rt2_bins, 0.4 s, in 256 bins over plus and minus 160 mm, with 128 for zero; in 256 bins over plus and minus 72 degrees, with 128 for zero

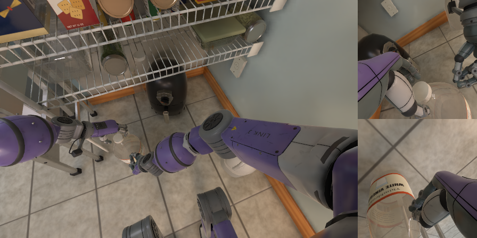R 490 123 213, 83 40 -38, -51 31 -80, 0, tips 14 40 121, 24 47 125, 5 50 125, -10 41 60. L 569 157 297, 0 0 -100, -23 97 0, 57, tips 15 -11 124, 24 -82 125, 6 -84 125, -10 -40 66. Camera 252 -23 920, 44 -17 -89, -35 -94 0

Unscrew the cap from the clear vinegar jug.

0 128 128 128 128 128 128 255 127 129 128 128 128 128 128 127 128 128 128 128 128 128 125 128 128 128 100 128 130 128 128 127 129 128 128 128 128 128 128
